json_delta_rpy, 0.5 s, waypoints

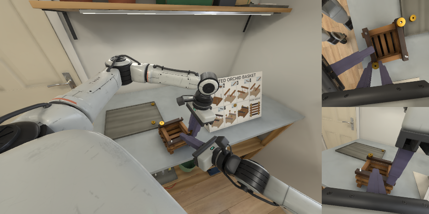R 417 183 100, 19 89 -41, 98 -21 0, 0. L 469 164 101, 0 1 -100, 52 86 0, 24. Base. Head 43 40. Camera 132 58 526, 56 52 -64, 68 -73 0

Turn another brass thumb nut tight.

{"right": {"position": {"x": 0.4, "y": -0.9, "z": -4.8}, "rotation": {"roll": -0.7, "pitch": 0.2, "yaw": -0.1}}, "left": {"position": {"x": 0.7, "y": 0.7, "z": 0.0}, "rotation": {"roll": 0.0, "pitch": 0.0, "yaw": -0.3}, "grip": 0.26}, "base": {"forward": -0.2, "left": 0.0, "turn_left": 0.0}}
